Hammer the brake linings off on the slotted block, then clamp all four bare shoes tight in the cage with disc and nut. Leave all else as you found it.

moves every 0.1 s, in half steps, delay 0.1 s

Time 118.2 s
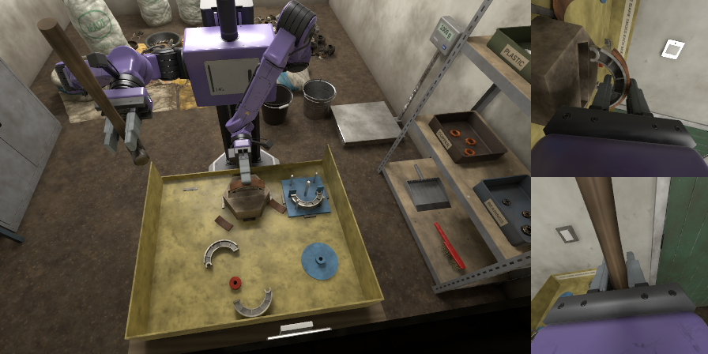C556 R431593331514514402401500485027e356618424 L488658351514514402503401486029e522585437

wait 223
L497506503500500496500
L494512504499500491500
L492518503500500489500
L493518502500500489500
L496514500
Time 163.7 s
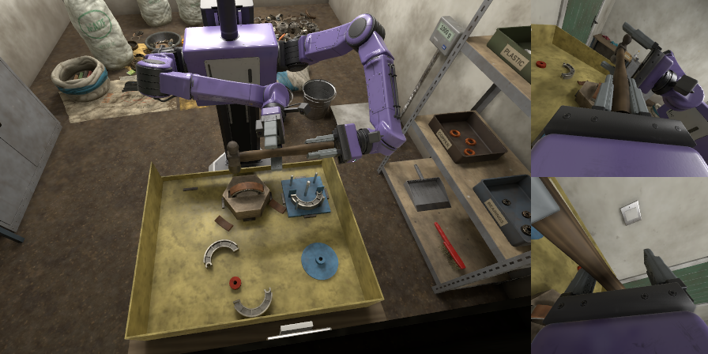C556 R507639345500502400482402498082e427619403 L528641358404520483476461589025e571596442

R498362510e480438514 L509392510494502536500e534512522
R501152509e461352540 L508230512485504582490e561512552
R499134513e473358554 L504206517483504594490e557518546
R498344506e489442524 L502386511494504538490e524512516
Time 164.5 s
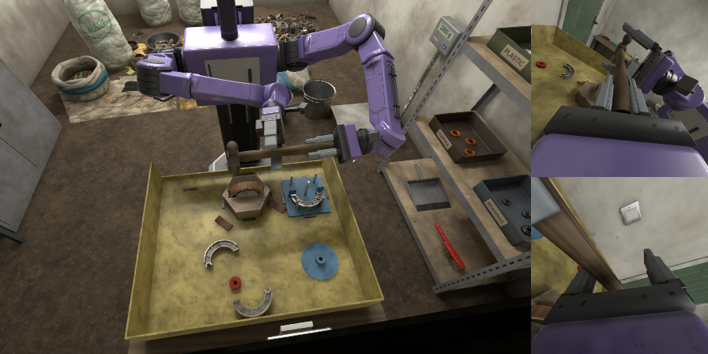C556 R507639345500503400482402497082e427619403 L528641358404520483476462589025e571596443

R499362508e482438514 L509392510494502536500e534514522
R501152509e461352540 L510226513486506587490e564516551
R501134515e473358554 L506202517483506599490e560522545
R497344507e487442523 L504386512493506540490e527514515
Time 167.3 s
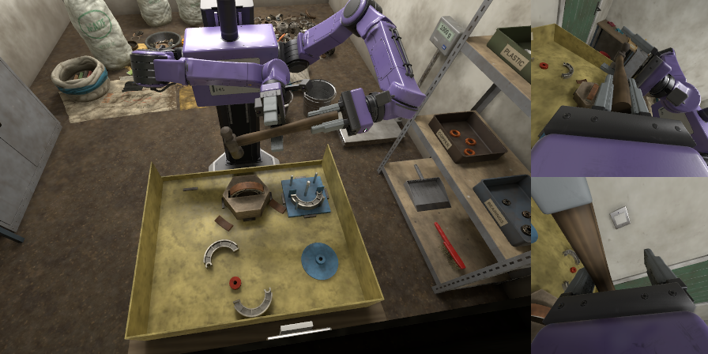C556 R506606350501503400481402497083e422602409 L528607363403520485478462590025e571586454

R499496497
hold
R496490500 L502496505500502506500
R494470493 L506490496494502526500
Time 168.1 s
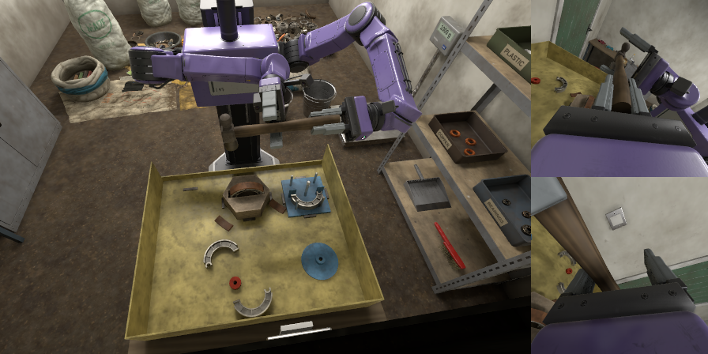C556 R506598348501503400482402497083e423599411 L529605361402489486491463593025e579597450

R501744492e513590456 L507712494506498446500e476506463
R500872496e530646445 L497796497516498399500e436480449
R497866501e546658460 L491784496516500399500e418476440
R498634506e517558485 L499602504507504466500e472496474
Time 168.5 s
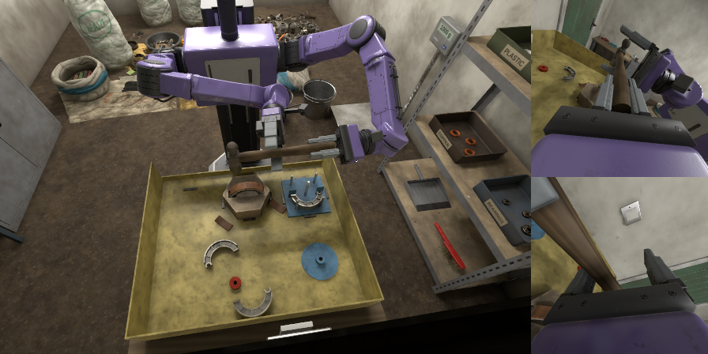C556 R507639345500502400482402498082e427619403 L529640359403520484477465591025e571596443

R500364506e480438514 L511396504494502538500e534514522
R502156505e458354542 L512238509486504587490e566518551
R501134513e473360554 L507210516482504596490e559522547
R497344507e487442523 L503384514494504538490e525512518
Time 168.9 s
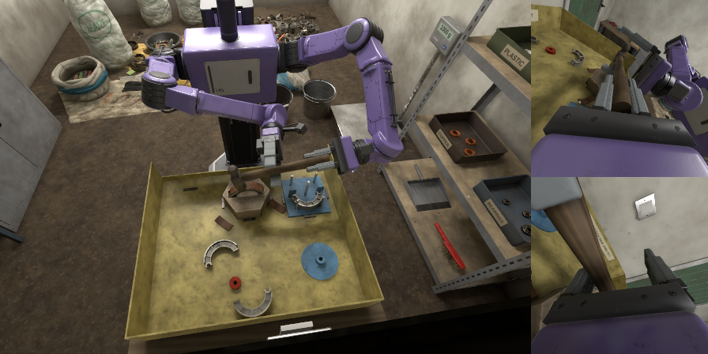C556 R507620345500503400482402498083e423604408 L530625359401499485486464592025e578598447

R499626502e510546480 L501600503507502464490e482494485
R502844490e531634452 L497762490516500410500e440480455
R504868491e548658461 L495778490516502403500e420478441
R500634500e518560486 L499602502505504465500e471496476
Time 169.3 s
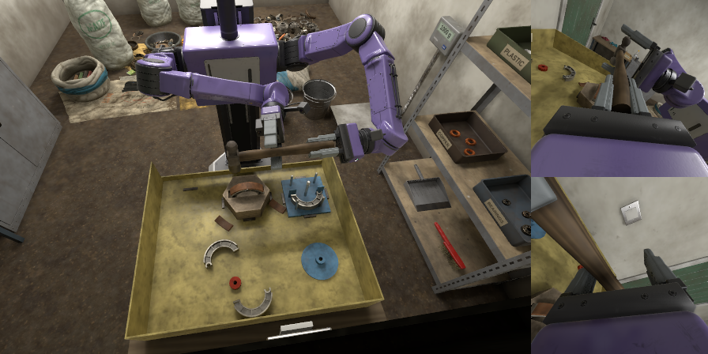C556 R507639345500503400482402497082e427619403 L530641359403520484478465591025e571596442

R498360510e479438515 L509392510494502536500e536512523
R499154508e458354542 L510236513486502585490e563516553
R501134513e473358554 L508208514484504597490e557520546
R498346506e489444524 L505388510494504538490e524512516
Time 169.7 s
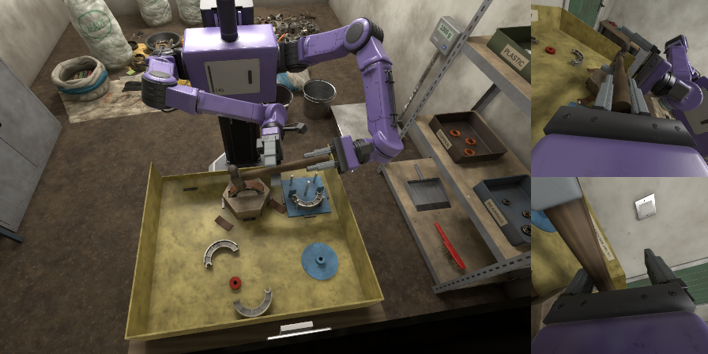C556 R507620346500502400482402498083e423604408 L530625359401500484485464592025e578598448

R500626500e510548480 L502602501507502464490e482494485
R501844492e531634452 L497764490517498408500e440480455
R503868493e548656461 L493776491516502403500e420478441
R499636502e518558486 L499600504505506465500e472494474
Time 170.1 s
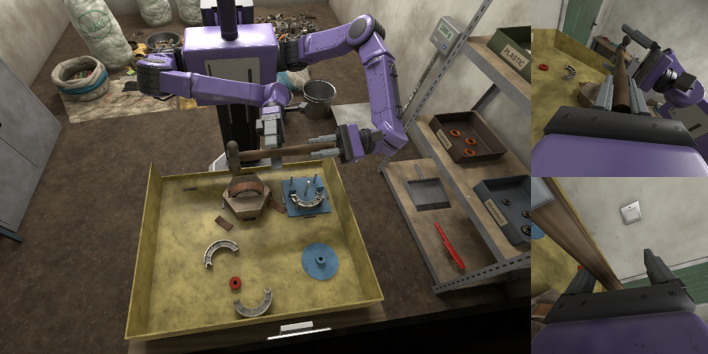C556 R507639345500503400482402497082e427619404 L530641359403520484477464591025e571596443

R499360508e480438514 L509392510492502538500e536512523
R499154508e458354542 L510234513486504587490e566518551
R501134513e470360555 L505208515484504597490e559522547
R497346507e487444523 L505386510494504538490e526514516
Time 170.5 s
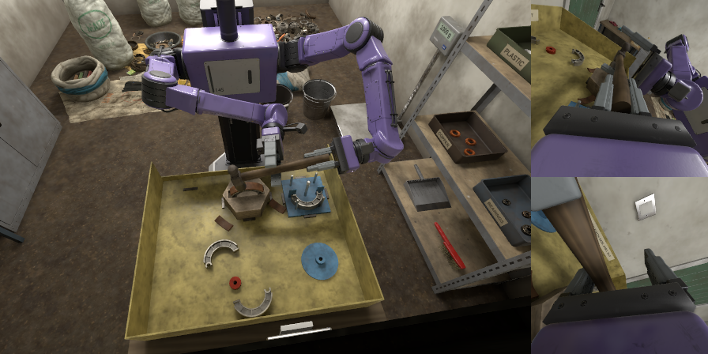C556 R507620346500502400482402498083e424604408 L530625359401500484485464592025e578598448

R500626500e510548480 L502600501507502466490e482496485
R501844492e531634452 L497762490516500410500e441482453
R504868491e548658461 L493778491516502403500e420478441
R499636502e518558486 L497600503505506465500e472496474
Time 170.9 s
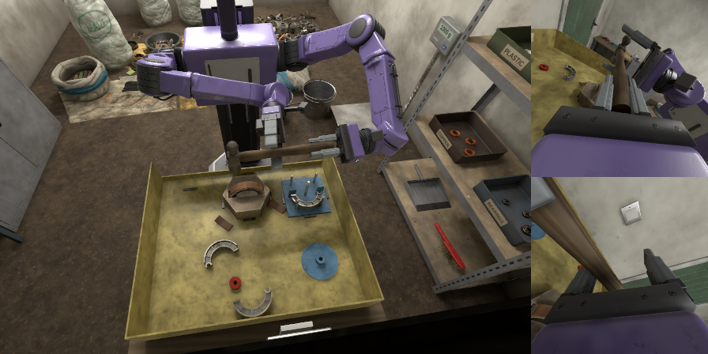C556 R508639345500502400482402498082e428619404 L530641359403520484477465591025e571596443

R498360510e479438515 L509392510494502538500e534514522
R499152508e458354542 L510232513485504589490e568520550
R501134513e470360555 L507208516483504599490e562524545
R500346506e489444524 L506386511493504540490e528514517
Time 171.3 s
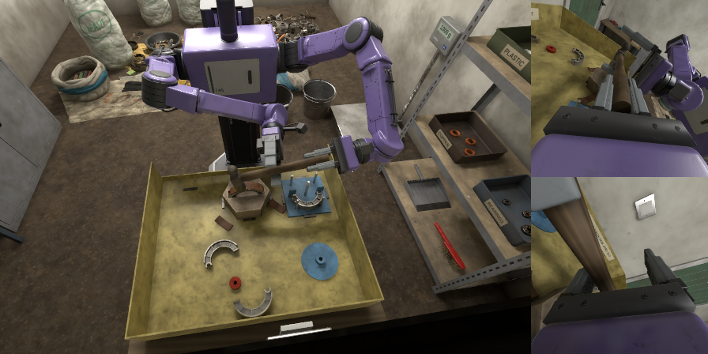C556 R507620346500503400482402498083e424604408 L530625359401500484485464592025e578598448

R500628500e510548480 L502600501506502468490e483498483
R501844492e531634452 L497762492516500410500e441482453
R501868492e548656459 L493776491516502403500e420478441
R499636502e518558486 L499600504505506465500e472496474
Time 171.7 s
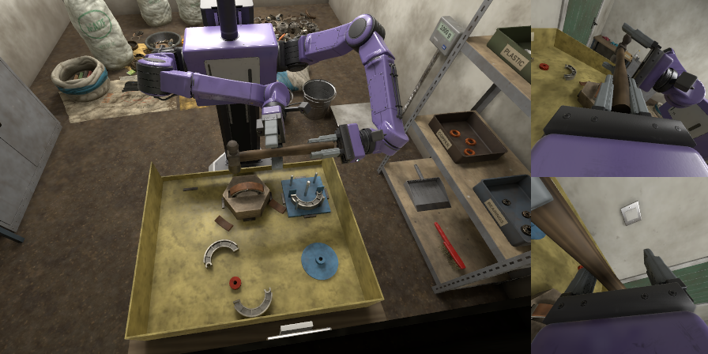C556 R508639345500503400482402497082e428618404 L530641359403520483477464591025e571596443

R499360508e480438514 L509392510492502538500e534514522
R501154509e458354542 L511236511486502587490e566516551
R501134513e470360555 L505208515484504597490e559522547
R497344507e487444523 L505388510494504538490e526512516
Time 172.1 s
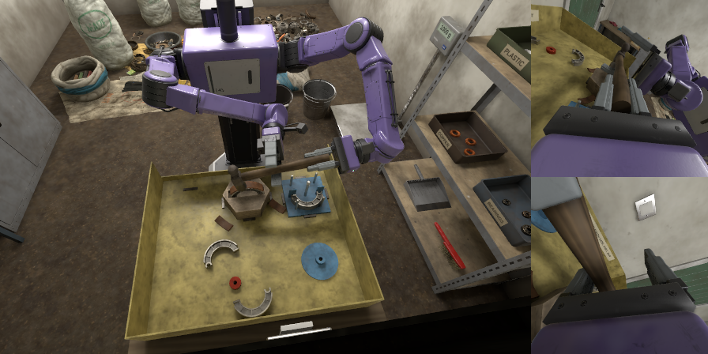C556 R508620346500502400482402498083e424604408 L531625359401500484485464592025e578598448

R500626500e510548480 L502602501507502464490e482496485
R503842493e533634453 L497764490516500410500e441480453
R503866493e548656459 L495778492516502403500e420478441
R499636502e518558486 L499600504504504467500e473496475
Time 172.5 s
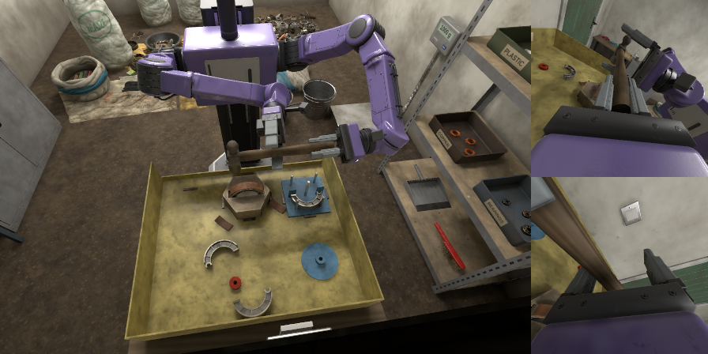C556 R508639345500502400482402498082e428618404 L530641359403520484477465591025e571596442

R496370511e478442513 L510394513495502528500e528502526
R494204526e453370533 L509244527493502534490e530460572
R490204541e458378542 L499208540496504511490e500430584
R486296531e474420533 L493294536501502492490
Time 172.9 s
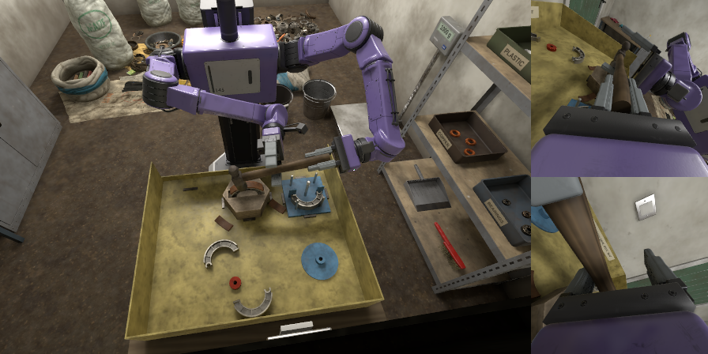C556 R508624348500503400482402497083e424606407 L531626360402514485481465592025e573591450

R486400514 L493396519502502490490
L499472502
R501492492
hold
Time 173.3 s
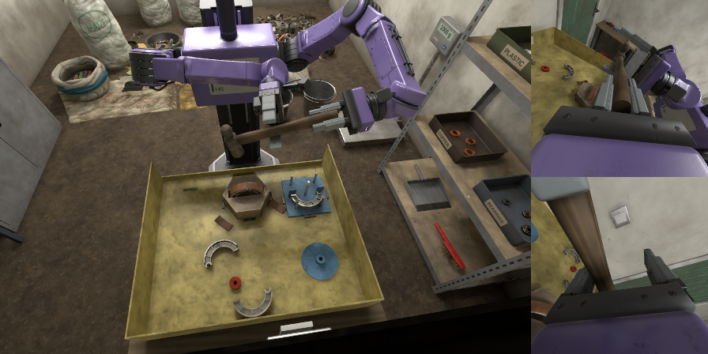C556 R506606351501503400481402497083e422601410 L529607363403519486480465592025e571587454

hold
hold
hold
L504500501502500501500
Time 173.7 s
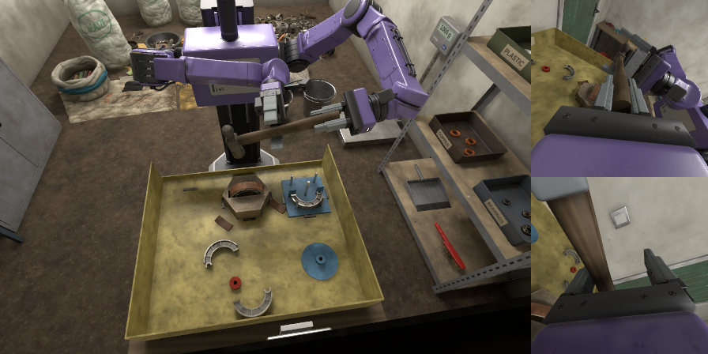C556 R506606351501503400481402497083e422601410 L529606364403519486480466592025e571587454

R499496497
hold
R496490500 L503496503500502504500
R494470493 L504492495497502525500
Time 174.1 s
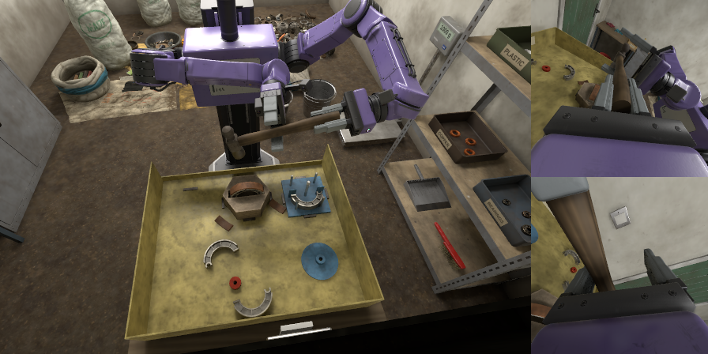C556 R507606351501503400481402497083e422601410 L530607363403519485479465591025e571587454

R495446485e500488506 L510488487494502549500
R500426478e503484510 L509486482490500569500
R506446479 L507506481492500565500
R506582485e507532483 L505600487500500511500
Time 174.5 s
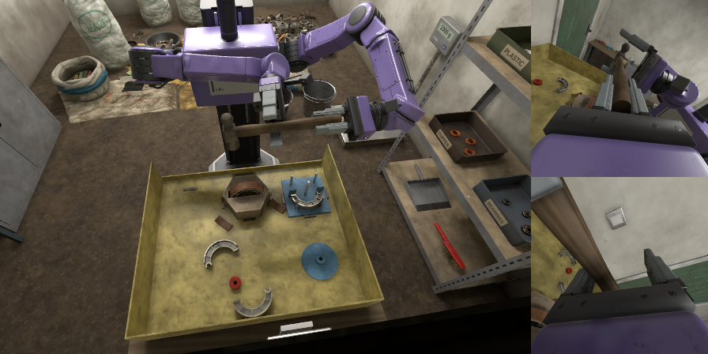C556 R506598348500503400482402497083e423599411 L531605361402489486491464593025e578596450

R503744493e514590458 L500710494510500448500e475508460
R501874498e534646445 L493792495517498401500e434480449
R499870502e548658459 L488782498516500399500e416474439
R500640506e521560485 L497604503506504464500e468492477
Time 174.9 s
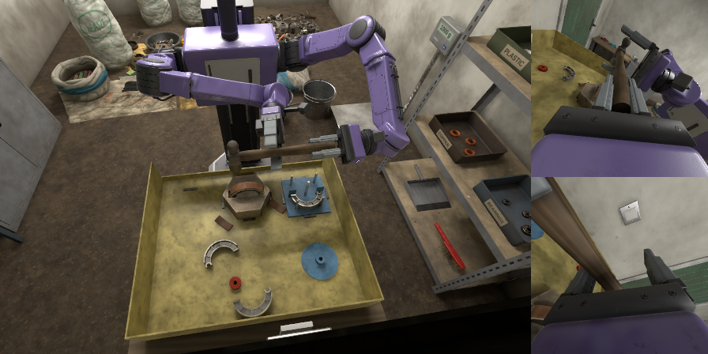C556 R507638346500502400482402498082e427618404 L530640359403519484478464591025e570596442

R500366506e479440515 L510396506494502536500e536514523
R502158505e458356542 L513240510486502585490e566518551
R501136513e470360555 L508210514484502597490e561520547
R498346510e487442523 L504386512493504540490e523512518
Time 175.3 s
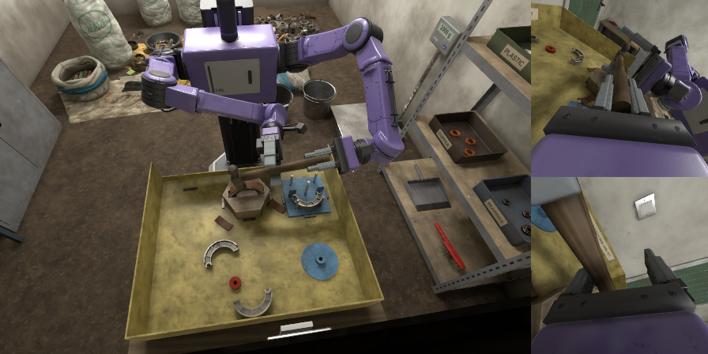C556 R507611346500502400482402498083e423604408 L531619359401493485488464592025e577598447

R499628504e510546480 L501598503507502466490e482496485
R501846492e532634450 L497760490516500410500e439482453
R502870490e548658459 L494776489516502403500e420478441
R499636502e519560484 L499600504505506465500e472496474
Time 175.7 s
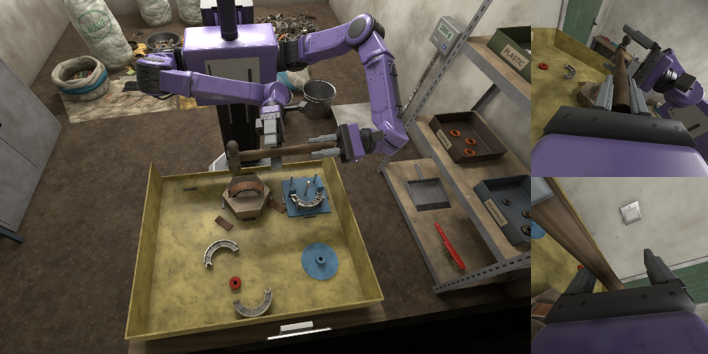C556 R507639346500502400482402498082e427618404 L530641359403520483477464590025e570595442

R498362510e479438515 L508392512494504538500e538516523
R501152509e458354542 L509234514486504587490e568520552
R501134513e470360555 L507210516481504598490e562524545
R498346506e487444523 L506388511493504540490e527514515
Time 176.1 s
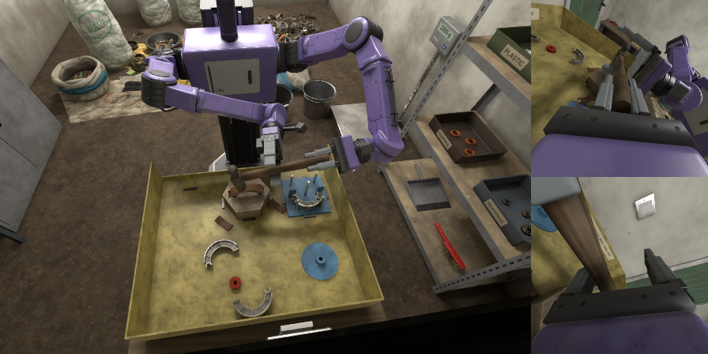C556 R507620346500503400482402498083e423604408 L531625359401500484485463592025e577598448

R500628500e510548480 L504602500507502466490e481496482
R501844492e534634451 L497760490516500410500e439482453
R503868493e550656459 L493774491516502403500e419480438
R499636502e518558486 L497598503505506465500e472496474
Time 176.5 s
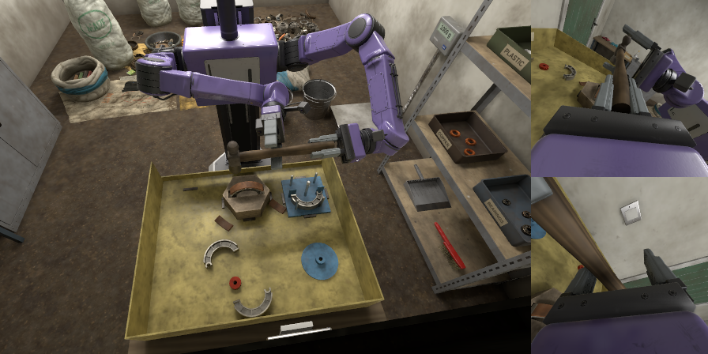C556 R507639346500503400482402497082e428618404 L531641359403520483477464590025e570595443

R498360510e479438515 L509392510494504538500e537516521
R499152508e456354541 L510236513486506587490e568522550
R501134513e470360555 L507210516483506599490e562524545
R498346506e487444523 L506388513493504540490e526514516
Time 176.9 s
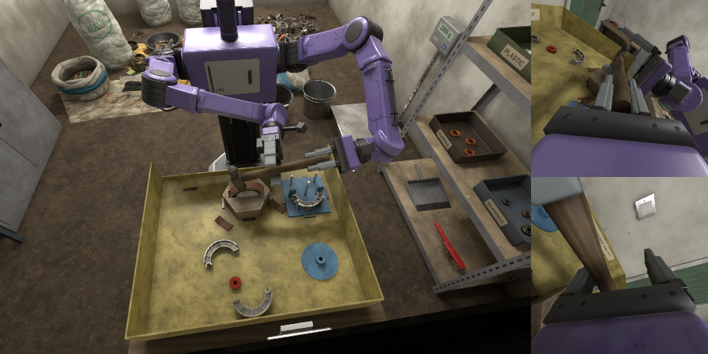C556 R507620346500503400482402497083e424603408 L531625359401500484485464592025e577598447

R500626500e510548480 L503602503507502466490e482496485
R501844492e534634451 L497762492516500410500e441482453
R503868493e550656459 L493774491516502403500e421480439
R499640502e521560485 L497600503504506467500e472500472
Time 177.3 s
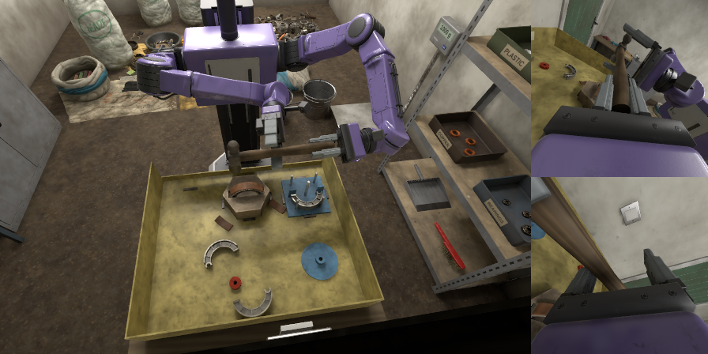C556 R507639346500503400482402497082e428618404 L531640359403520483477464590025e570595442

R499362508e479440515 L510394508494502536500e534514522
R500152506e455354543 L510234513485504589490e568522550
R501134513e470360555 L507210516483506599490e564524546
R497346507e487444523 L506388511493504540490e528516515
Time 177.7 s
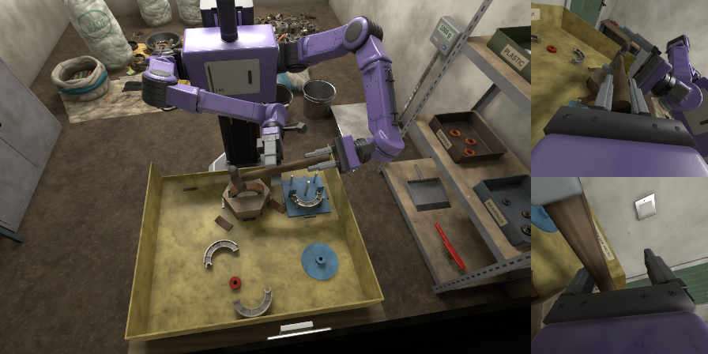C556 R507620346500503400482402498083e424603409 L531625359401500484485463592025e577598448

R500628500e510548480 L504602501507504466490e483498483
R502844490e534634451 L497762490516500410500e439482453
R502868490e550656459 L493776491516502403500e418478440
R499638502e519560484 L497598503505506465500e472496474
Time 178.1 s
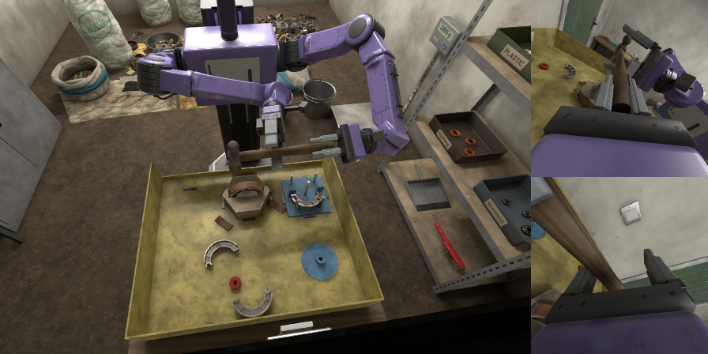C556 R508639346500503400482402497082e428618404 L531641359404521483477464590025e570595442

R498362510e479438515 L509392510494502538500e539516522
R501154509e455354543 L510236513485504589490e568520550
R501134515e470360555 L507210516483504599490e562524545
R498346506e487444523 L506388511493504540490e526514516
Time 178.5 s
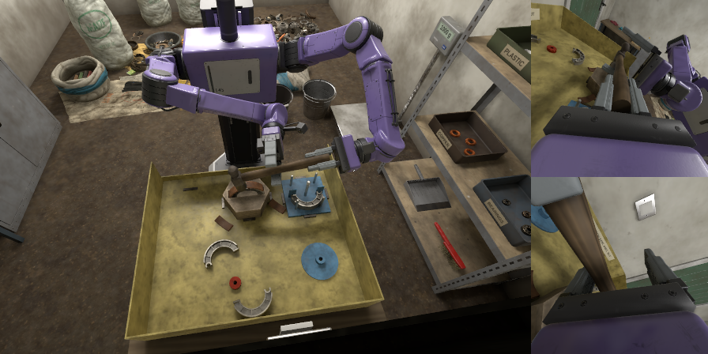C556 R508620346500503400482402498083e424603409 L531625359401500484485463592025e577598447

R500626500e510548480 L504602501506502464490e482496485
R501842492e534634451 L497762490517500408500e439480453
R503868493e548656459 L493776491516502403500e420478441
R499636502e519558484 L499600504507504466500e472496474
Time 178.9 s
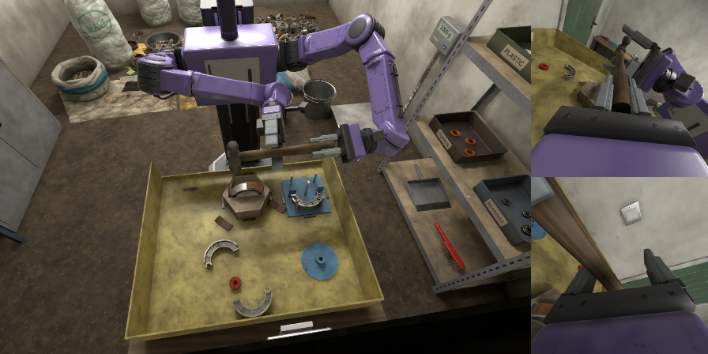C556 R508639346500503400482402497082e428618404 L531641359403520484477464590025e570595442

R496370511e479442515 L510394513495502530500e531504525
R494204526e453370533 L510242530e533466569
R492202542e458378542 L498206544495508519500e507440580
R487296534 L492292538501504498500
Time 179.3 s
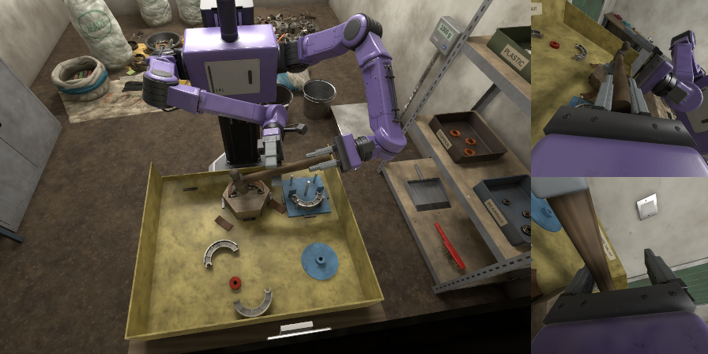C556 R508624348500503400482402497082e424605408 L532626360402516485481464591025e573591450

R489400513 L491392518
hold
hold
hold
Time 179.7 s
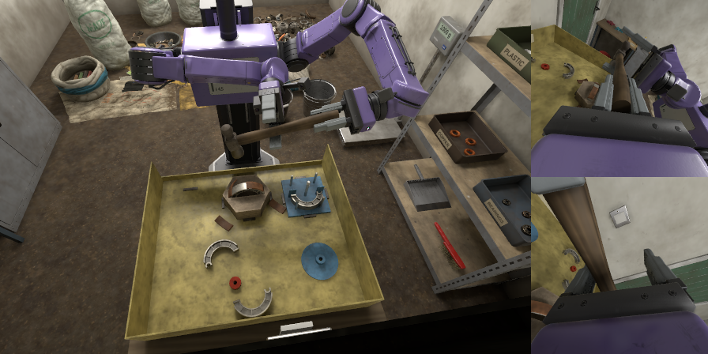C556 R506606351501503400481402497082e422600410 L530607363403520486479464591025e571586454

R499468497 L506488500496500526500
R497442492e501488509 L507482492495502552500
R504422484e508484512 L512482481494502575500
R514448480 L517508479495500569500
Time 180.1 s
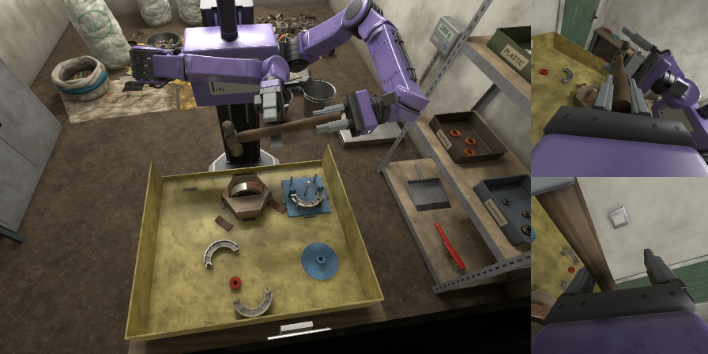C556 R506600350500502400482402497083e423599411 L531605363401502486486463592025e576593451

R515586484e513532484 L515602484501498513500
R507746494e519588458 L506708496510498448500
R500872500e536644445 L492786499517498401500e434480449
R497868503e551658458 L486778499518500400500e414476439
